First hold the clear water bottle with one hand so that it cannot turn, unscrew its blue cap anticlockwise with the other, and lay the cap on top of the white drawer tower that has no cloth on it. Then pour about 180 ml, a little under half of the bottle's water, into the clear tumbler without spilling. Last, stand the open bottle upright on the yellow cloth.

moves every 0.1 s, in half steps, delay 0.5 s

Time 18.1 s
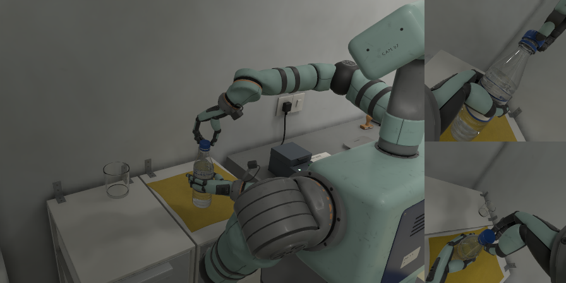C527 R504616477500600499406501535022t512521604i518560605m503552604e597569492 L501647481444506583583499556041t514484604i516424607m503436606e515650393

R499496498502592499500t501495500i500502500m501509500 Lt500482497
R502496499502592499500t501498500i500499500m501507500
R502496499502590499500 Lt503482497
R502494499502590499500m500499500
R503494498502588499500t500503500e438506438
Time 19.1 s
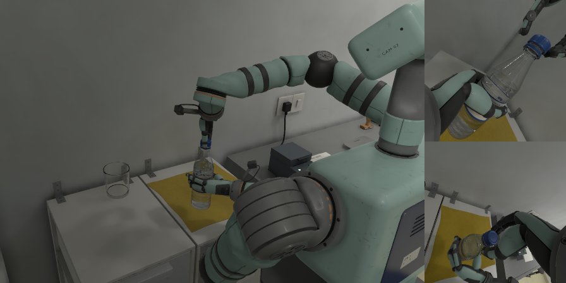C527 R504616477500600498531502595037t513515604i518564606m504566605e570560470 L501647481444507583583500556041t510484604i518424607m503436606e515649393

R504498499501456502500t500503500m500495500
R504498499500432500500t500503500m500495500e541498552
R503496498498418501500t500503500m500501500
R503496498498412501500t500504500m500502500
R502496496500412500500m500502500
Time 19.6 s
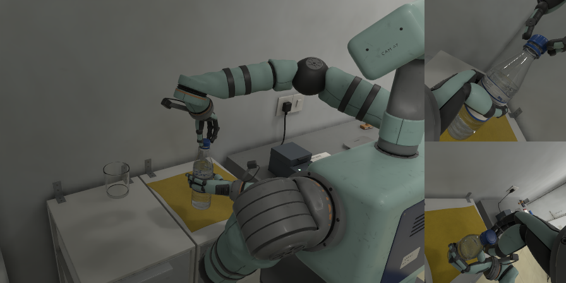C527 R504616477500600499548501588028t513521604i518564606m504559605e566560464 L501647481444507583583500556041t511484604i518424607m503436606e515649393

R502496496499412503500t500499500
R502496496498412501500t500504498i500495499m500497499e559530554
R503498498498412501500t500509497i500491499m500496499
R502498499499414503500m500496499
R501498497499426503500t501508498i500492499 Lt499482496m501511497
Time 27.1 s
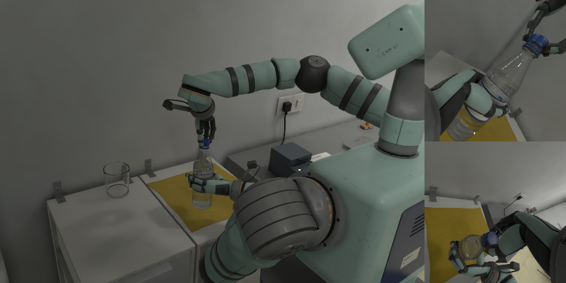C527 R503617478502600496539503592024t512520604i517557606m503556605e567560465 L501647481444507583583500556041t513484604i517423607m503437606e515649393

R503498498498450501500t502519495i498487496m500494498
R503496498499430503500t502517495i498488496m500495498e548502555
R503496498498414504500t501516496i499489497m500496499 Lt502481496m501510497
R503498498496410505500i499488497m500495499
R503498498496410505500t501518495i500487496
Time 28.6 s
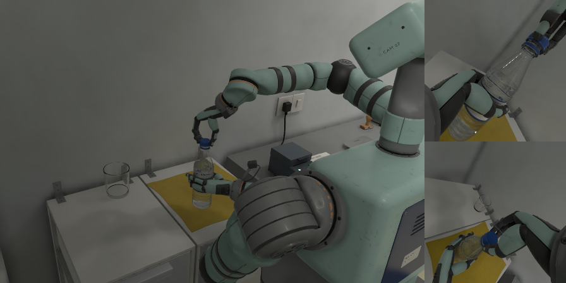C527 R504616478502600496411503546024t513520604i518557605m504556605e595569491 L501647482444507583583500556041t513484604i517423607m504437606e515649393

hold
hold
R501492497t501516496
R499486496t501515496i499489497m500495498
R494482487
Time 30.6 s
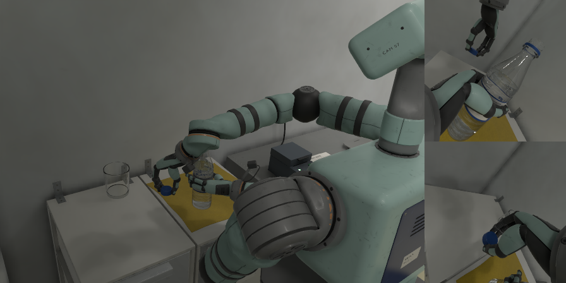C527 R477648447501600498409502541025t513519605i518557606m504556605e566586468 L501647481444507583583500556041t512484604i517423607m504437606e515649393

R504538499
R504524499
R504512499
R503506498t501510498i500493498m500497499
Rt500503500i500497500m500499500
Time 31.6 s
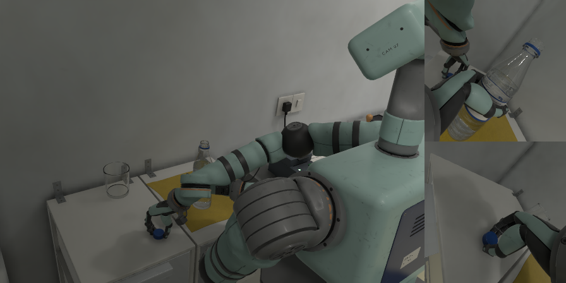C527 R475673444500600500407500538025t513519605i518558606m504556606e563602458 L501647481444507583583500556041t512484604i517423607m504437606e515649393

Rt500490499i500511499m500511499
Rm500511499
Rt500495500m500507500
hold
hold
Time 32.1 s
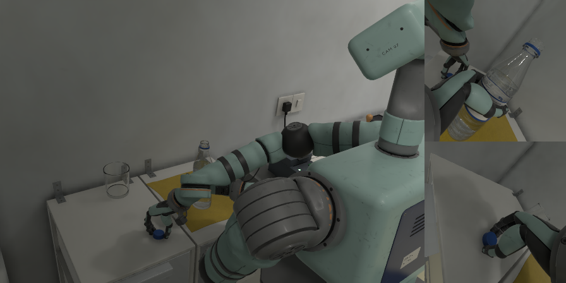C527 R475672444500600500407500538032t512516605i518562606m503560606e563602458 L501647481444507583583500556041t512484604i517423607m504437606e515649393

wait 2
R502494499 L496494498498500501500
R502488499 L485494495494498502500
R503480498 L464492488487496506500
R503472498 L443490482479496509500
R499462498501500502500 L428490480474496512500e451496480
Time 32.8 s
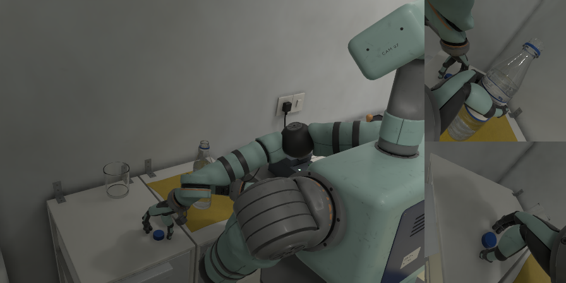C527 R475672444500600500407500538050t512508605i518571605m503570606e563602458 L501647481444507583583500556041t512484604i517423607m504437606e515649393

R497450499502500503500t500499500i500501500m500501500 L419490479471496514500e444492479
R493432497502498506500 L416492478470494512500e448490479
R490418495500498512500t500498500i500502500m500503500 L416494478470494512500e453488478
R487406494503498515500t500498500 L418496480471494514500e453486478
R485400495504498517500t500497500i500502500m500503500 L418496477471494514500e451484480
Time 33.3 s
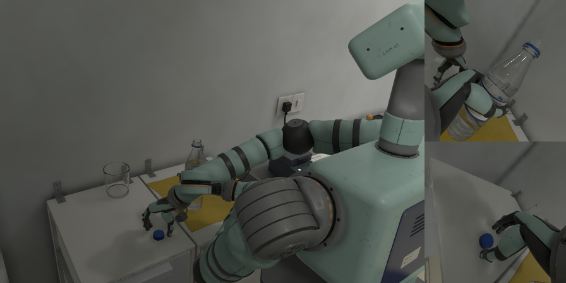C527 R475668444500600500407500538050t512508605i518571605m503570606e563598460 L491647479442514580581511557041t512484604i517423607m504437606e508649389

R484400498503498519500i500502500 L418498477470494512500e454480480
R486400500503496519500t500497500i500503500m500502500 L416500478470496512500e456478481
R487398502503496519500t500497500i500503500m500503500e505442508 L418502480470496512500e459478484
R488400500503498519500t500497500i500503500 L419502479470494512500i501507501m499510497e461478487
R489398502504496521500t500496500i500503500m500503500 L419504479470494512500e465476490
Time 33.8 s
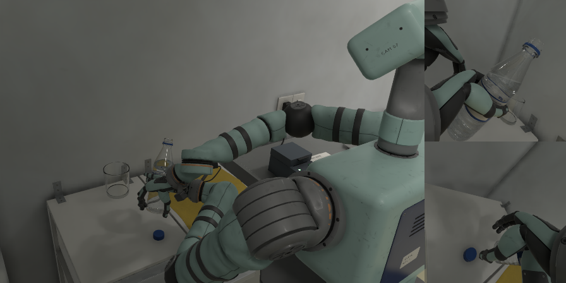C527 R471647443490599502407490536054t512506605i518573605m503573606e564586464 L466647473435527571575537554041t512484604i517423607m504437606e494646383

R492400505505496523500i500503500m500503500 L419504479472494511500e468476492
R495406508504498521500t500497500i500503500m500503500 L425506480474496512500e472478494
R497418507503498519500t500497500i500503500m500503500 L439506483476496511500e477482498
R499442506503498515500 L461502487483498506500
R501466502501498509500 L481498493491498504500
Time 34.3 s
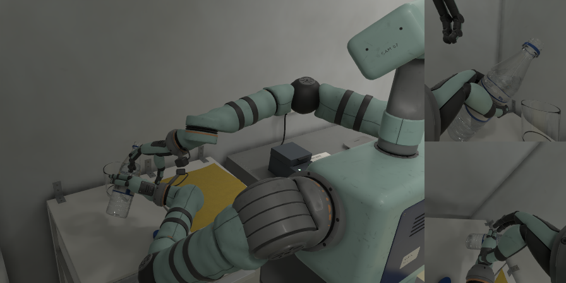C527 R465617444470595505410470533062t512502605i518577605m503577606e566571467 L440649467427538557566562542041t513484604i517424607m502437606e483640378

R503484501 L495494496
hold
hold
hold
hold
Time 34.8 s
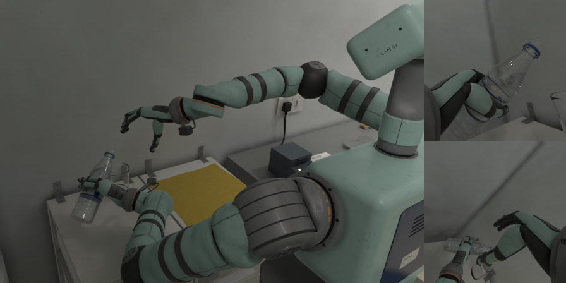C527 R463599446456589507415456530070t512498605i518581605m503580606e569565470 L424652463422542547559574532041t513485604i518423607m502437606e477636377

hold
R507496500 L504494499
hold
hold
hold
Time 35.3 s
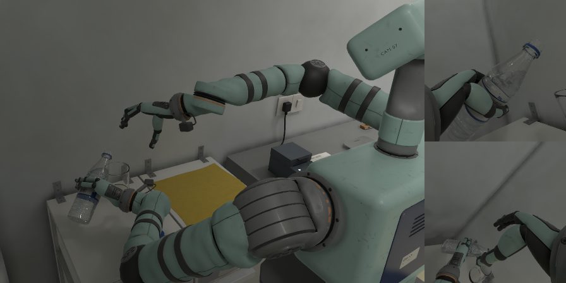C527 R463598446455589507416455530070t512498605i518581605m503580606e569565470 L424652462422541547559574532041t513485604i518423607m502437606e477636377

L506494501500502500500t500481496m501509497
L504496502497504502500
L502500499484502505500
L502502496472502509500
L504500495466502510500
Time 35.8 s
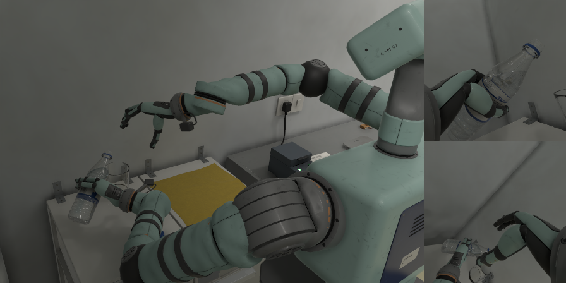C527 R463598446455589507416456530070t512498605i518581605m503580606e569564470 L424652463422541547559574532041t513485604i518423607m502437606e478636377

L504498495466500510500
L502494496472500509500t503475493i499514499m501512496
L503490498480500506500
L503488498485500503500
L503488498491500501500t502475493i500510499m501513496
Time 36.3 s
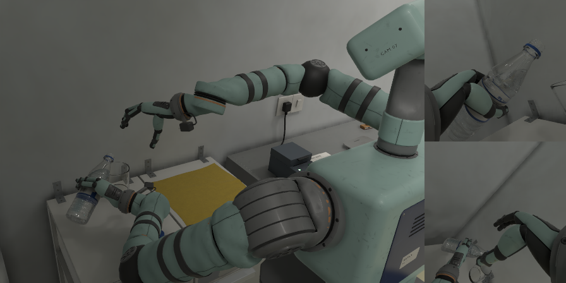C527 R463598446455589507416456530070t512498605i518581605m503580606e569564470 L424653462421544543556581520042t512485604i518424607m502437606e477635376

L503492498496500501500t502474493i500511499m501515496
L503494498
L504494499498500501500t502473493i500511499m501516496
L504492499
L503492498498500501500t502472492i500511499m500517495
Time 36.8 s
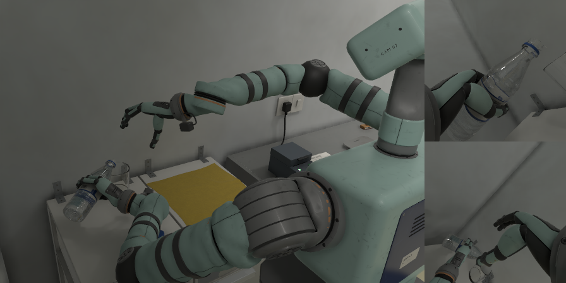C527 R463598446455589507416456530070t512498605i518581605m503580606e569564470 L423653462418547533551586503037t513483603i517430606m503437606e476635375

L503492498496500501500
hold
L504492499498500501500
L504492499498500501500
L503492498496500501500
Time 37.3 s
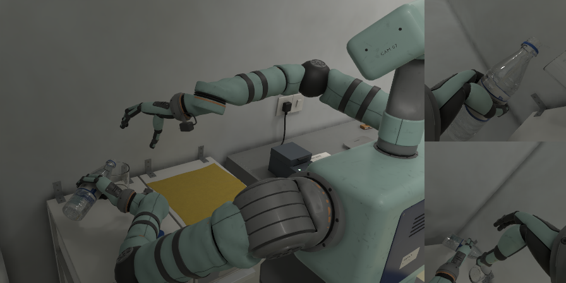C527 R463598446455589507416456530070t512498605i518581605m503580606e569564470 L423652462418547532550586501035t514483604i517433605m504439607e475635375

hold
L504492499498500501500
L504492499498500501500
hold
L503494498497500499500
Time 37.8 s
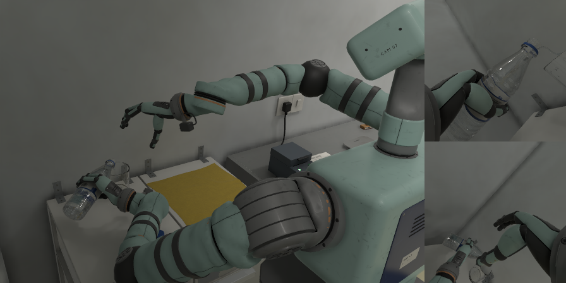C527 R463598446455589507416456530070t512498605i518581605m503580606e569564470 L423652461418547531550587499034t514483604i517433605m502440607e475634374

hold
L505492497498500501500
hold
L504492499498500501500
hold
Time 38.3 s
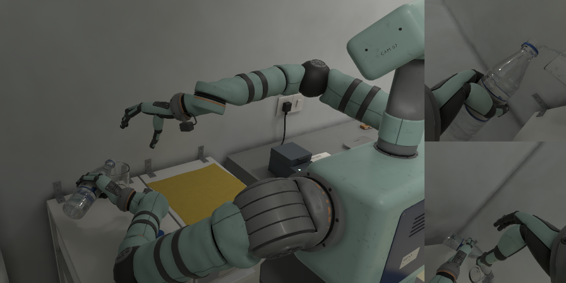C527 R463598446455589507416456530070t512498605i518581605m503580606e569564470 L423652461417548530549587498034t514483604i517433605m502440607e475634374

L504494499497500499500
L503494498
L503492498498500501500
hold
hold
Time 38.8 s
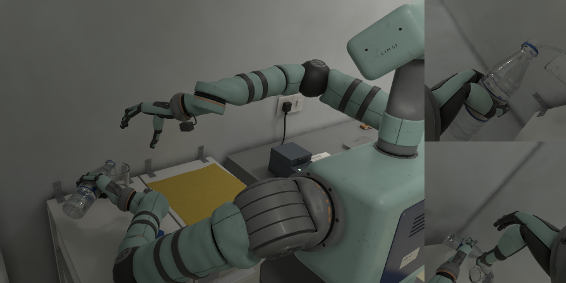C527 R463598446455589507416456530070t512498605i518581605m503580606e569564470 L423651461417547530549587497034t514483604i517433605m502440607e475634374

hold
hold
hold
hold
hold
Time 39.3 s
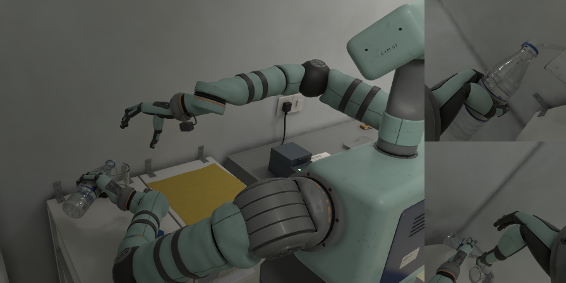C527 R463598446455589507416456530070t512498605i518581605m503580606e569564470 L423651461417548529549587496034t514483604i517433605m502440607e475634374

hold
L504492499496500501500
L503490498494500502500
hold
L504492499498500501500
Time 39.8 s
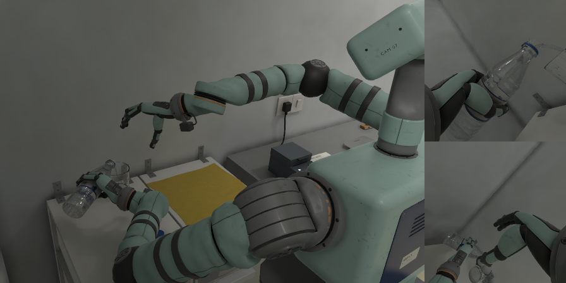C527 R463598446455589507416456530070t512498605i518581605m503580606e569564470 L423651461417548529549587496034t514483604i517433605m502440607e475634374

hold
L504494499497500499500
hold
L503492498498500501500
hold
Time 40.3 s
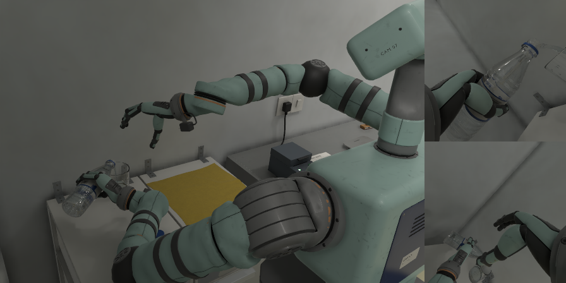C527 R463598446455589507416456530070t512498605i518581605m503580606e569564470 L423650461417548528548588493034t514483604i517433605m502440607e475634374

L504492499498500501500
hold
hold
L503494498497500499500
hold
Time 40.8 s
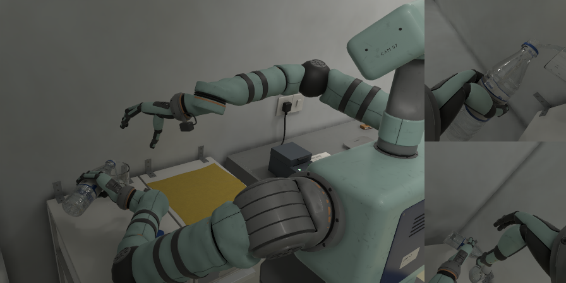C527 R463598446455589507416456530070t512498605i518581605m503580606e569564470 L423650461416548527548588492034t514483604i517433605m502440607e474634374

L503492498498500501500
hold
L504494499498500501500
L504494499
hold
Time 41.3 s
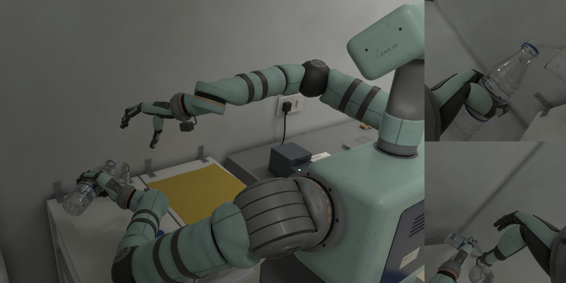C527 R463598446455589507416456530070t512498605i518581605m503580606e569564470 L423650461416548526548587491034t514483604i517433605m502440607e474634374

L504492499497500499500
hold
L502492499498500501500
hold
L504494499498500501500
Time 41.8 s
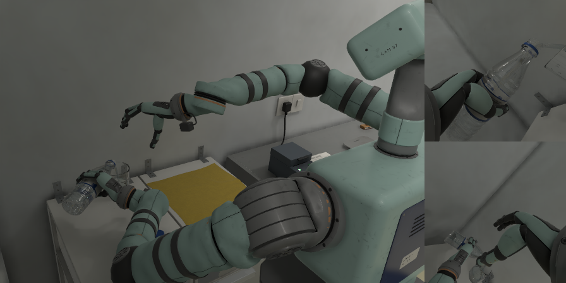C527 R463598446455589507416456530070t512498605i518581605m503580606e569564470 L423650461416548526547588490034t514483604i517433605m502440607e474634374

hold
L504492499
L503492498497500499500e496492505
Le496492505
hold
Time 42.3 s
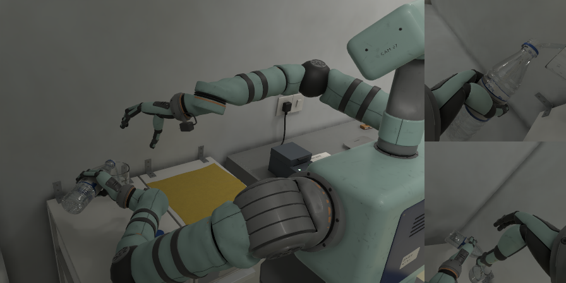C527 R463598446455589507416456530070t512498605i518581605m503580606e569564470 L423649461416548525546588488034t514483604i517433605m502440607e474633374

L504494499
hold
hold
hold
hold
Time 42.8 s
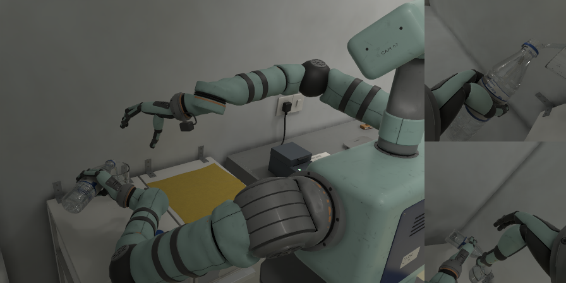C527 R463598446455589507416456530070t512498605i518581605m503580606e569564470 L423649461416548524546588487034t514483604i517433605m502440607e473632374

hold
hold
hold
L504492499498500501500
L504492499497500502500
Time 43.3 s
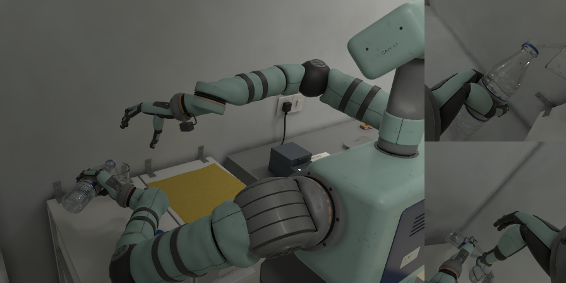C527 R463598446455589507416456530070t512498605i518581605m503580606e569564470 L423649461416548525547588487034t514483604i517433605m502440607e473632374

L503492498
hold
L503492501498500501500
hold
L504494499497500499500
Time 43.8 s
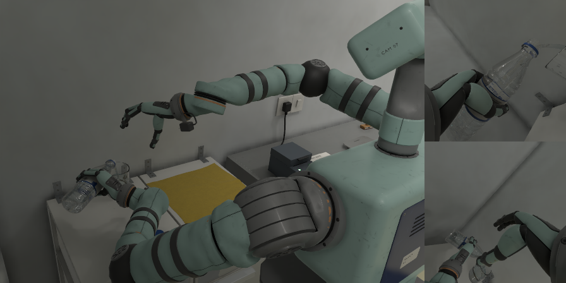C527 R463598446455589507416456530070t512498605i518581605m503580606e569564470 L423648461416548524546588487034t514483604i517433605m502440607e473632374

hold
L503492498
L503492498498500501500
hold
L504494499
